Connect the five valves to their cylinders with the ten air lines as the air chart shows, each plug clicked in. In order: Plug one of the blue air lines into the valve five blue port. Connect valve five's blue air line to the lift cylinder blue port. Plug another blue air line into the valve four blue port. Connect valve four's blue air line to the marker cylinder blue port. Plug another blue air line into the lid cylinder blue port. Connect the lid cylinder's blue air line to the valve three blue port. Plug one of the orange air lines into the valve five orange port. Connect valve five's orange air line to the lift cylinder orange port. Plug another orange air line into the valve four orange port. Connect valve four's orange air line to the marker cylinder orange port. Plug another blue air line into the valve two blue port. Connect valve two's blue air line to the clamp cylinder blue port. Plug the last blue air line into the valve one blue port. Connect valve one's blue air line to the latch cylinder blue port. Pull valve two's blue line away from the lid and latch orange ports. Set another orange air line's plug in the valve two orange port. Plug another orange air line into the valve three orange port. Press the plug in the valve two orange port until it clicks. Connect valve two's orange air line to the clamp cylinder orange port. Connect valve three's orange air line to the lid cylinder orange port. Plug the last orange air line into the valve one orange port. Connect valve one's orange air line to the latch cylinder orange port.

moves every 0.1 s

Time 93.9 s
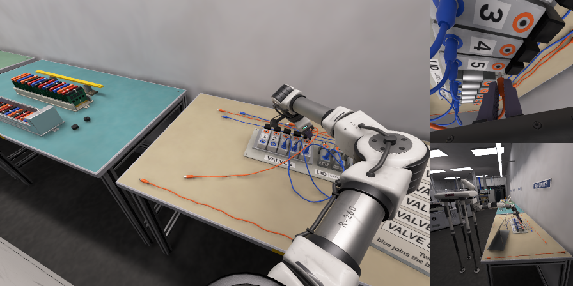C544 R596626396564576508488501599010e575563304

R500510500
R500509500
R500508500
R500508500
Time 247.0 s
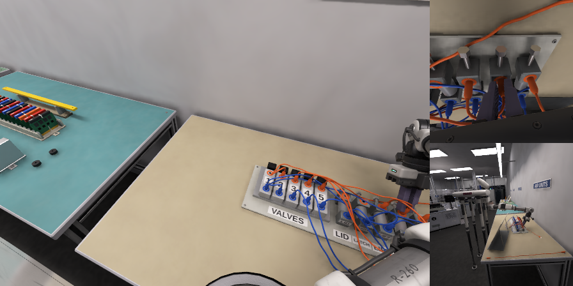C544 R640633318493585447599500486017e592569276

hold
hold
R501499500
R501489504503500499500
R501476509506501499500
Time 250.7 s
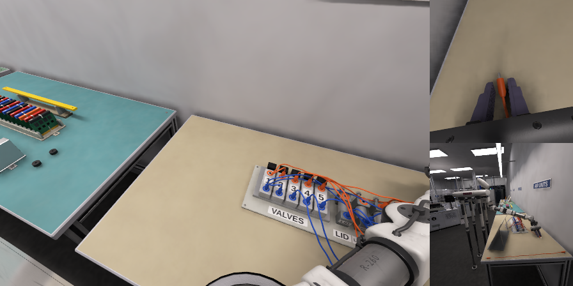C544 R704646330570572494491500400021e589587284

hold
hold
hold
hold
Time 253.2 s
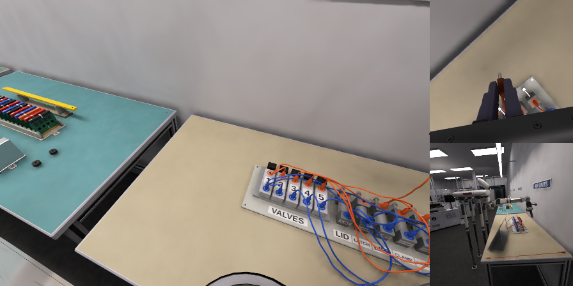C544 R657601342519597516568499426010e593551260

R444496503487465511500
R447499501485465510500
R449502498483465508500
R452506496482465506500
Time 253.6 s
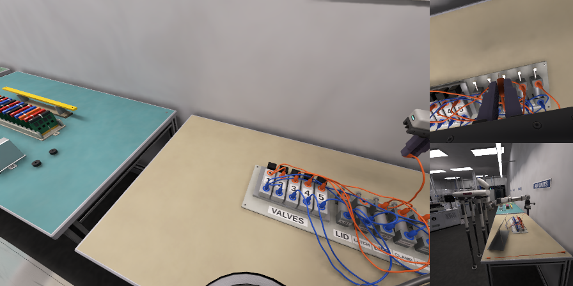C544 R635600343501600501594499466010e592549263

R455508494481466504500
R459511492480467502500
R462513490479467500500
R466517488479467497500
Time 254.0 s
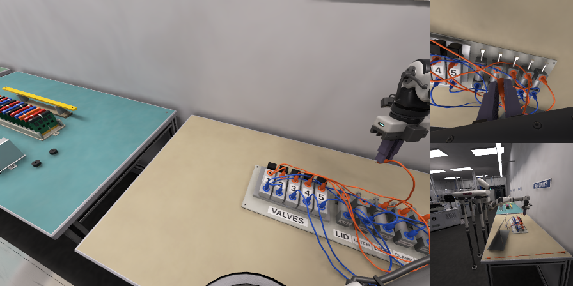C544 R619604339504597475599499513010e590547268

R470520487479468495500
R475523487479470492500
R480526488480474490500
R486531490482482489500
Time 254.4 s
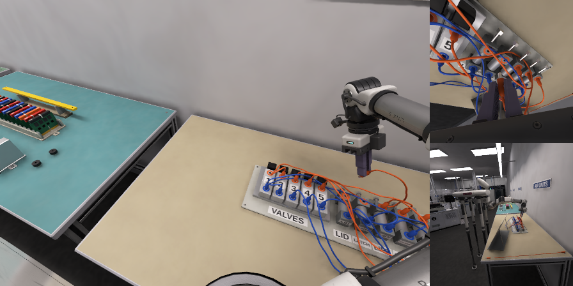C544 R608613334529584455585499553010e588545272

R491535492484490489500
R495533495487496491500
R498526498491499493500
R499514500
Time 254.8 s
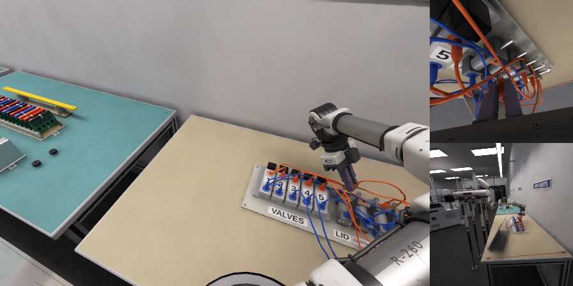C544 R606625332543570443580500560010e586551281

R500505500499500499500
hold
hold
hold
R505501497
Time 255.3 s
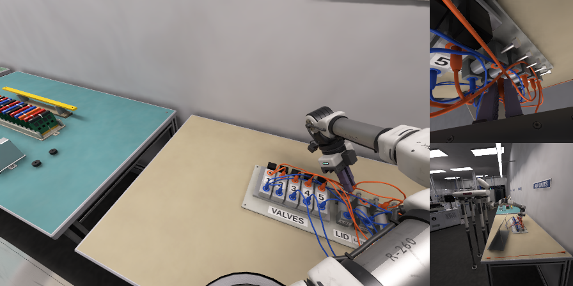C544 R606626332544569443580500560010e586552282

R510503494
R513506492
R512508494
R509509496
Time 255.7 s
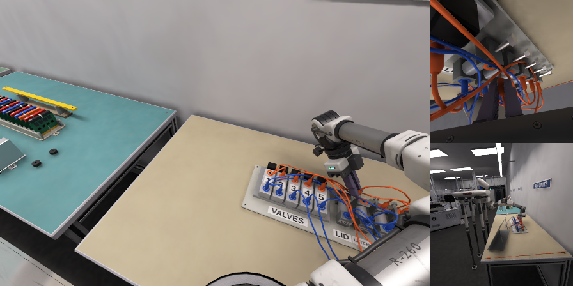C544 R611629330544569443580500560010e587553280

R505509500
R504506505
R505503510
R506501513
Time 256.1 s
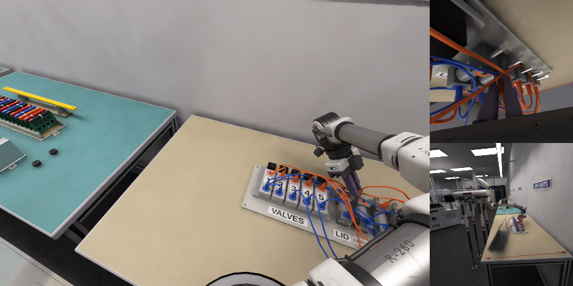C544 R613631332544569442580500560010e587555282

R506501514
R505501513
R505502510
R503504507
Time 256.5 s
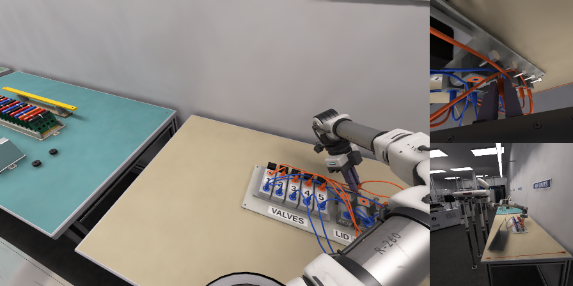C544 R615632337544569442580500560010e586557286

R502505503
R499505498
R496503493
R495500490
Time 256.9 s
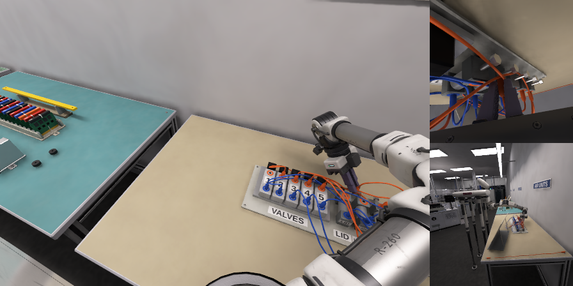C544 R614633335544569443580499561010e586558286

R495498490
R495496491
R495493492
R493489494
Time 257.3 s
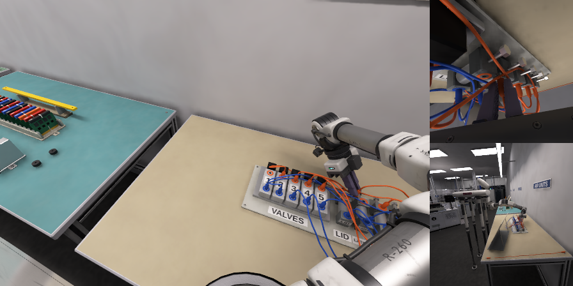C544 R612631332544569443580499560010e587555282

R490488496
R486491500
R486495502
R489498503
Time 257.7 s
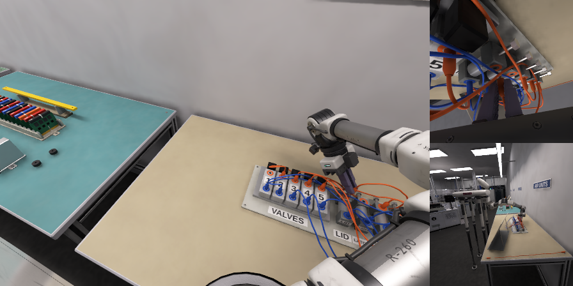C544 R607628332544569443580499560010e587553282

R494500502
R497501501
hold
hold
hold
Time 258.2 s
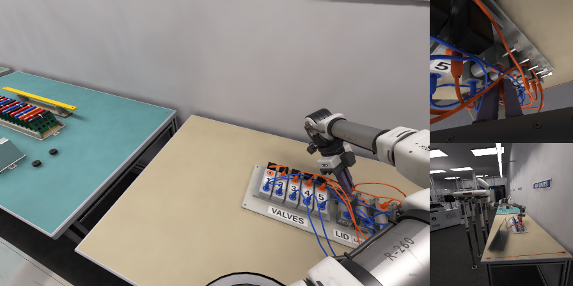C544 R606628332544569443580500560010e586553283

R503500497
R506500494
R507502492
R506503494
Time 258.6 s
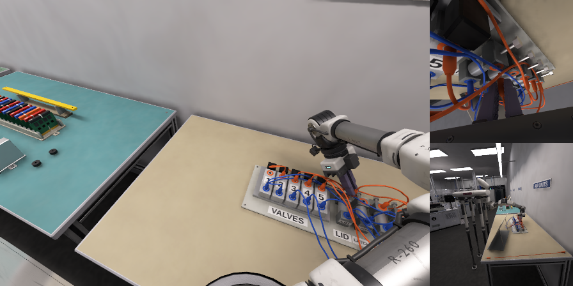C544 R608629330544569443580499560010e587552281

R505504497
R505504501
R505503506
R506501510
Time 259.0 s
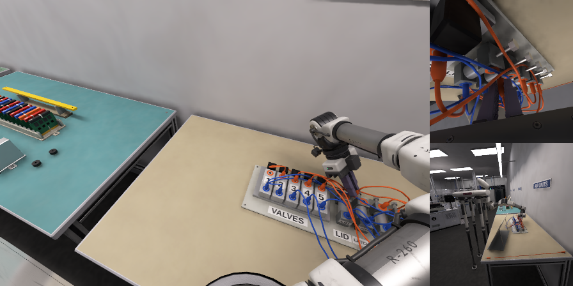C544 R610630331544569443580500560010e587553281

R506500513
R506500513
R504500512
R502500509
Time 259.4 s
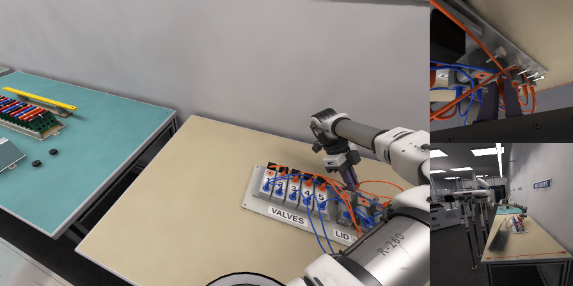C544 R612630336544569442580500560010e586555285

R499500504
R497500499
R495499496
R494499496
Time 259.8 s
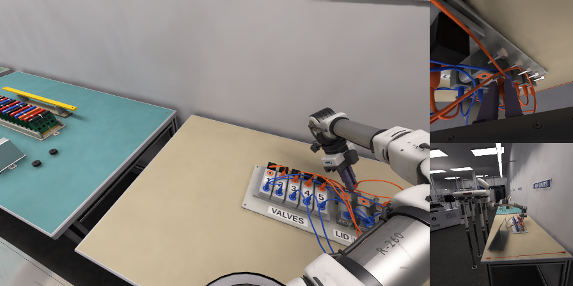C544 R610630336544569443580499561010e586555286

R494500496
R494500496
R494500495
R494500495
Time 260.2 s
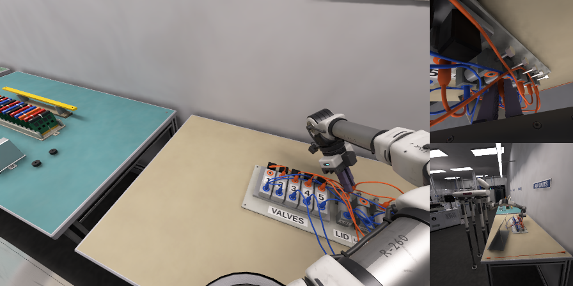C544 R608630334544569443580499560010e586554284

R494500496
R495500497
R496499497
R497499497
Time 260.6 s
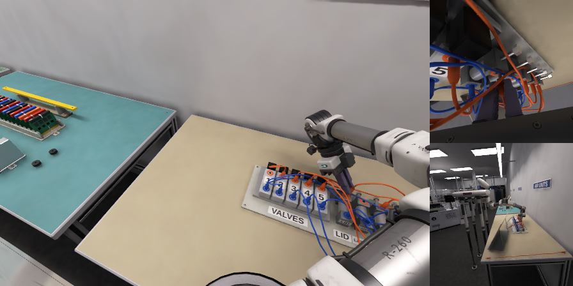C544 R606630332544569443580500560010e586554283

hold
hold
R500500500
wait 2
R500501500
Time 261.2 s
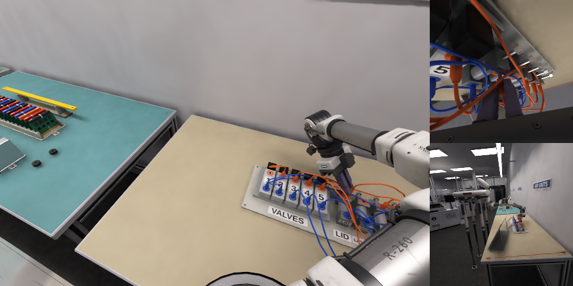C544 R606630332544569443580500560010e586553283

R500503500
R499504500
R500505500
R500507500
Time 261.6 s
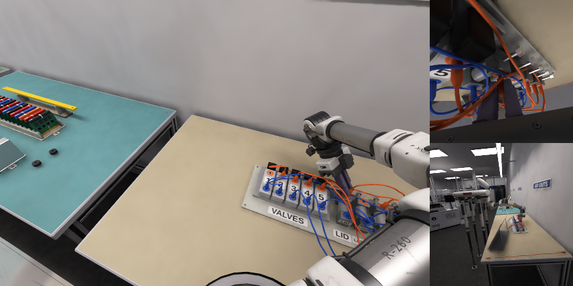C544 R606631332544569442580500560010e586554283

R500507500500500500500
hold
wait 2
R501505500
R501507500
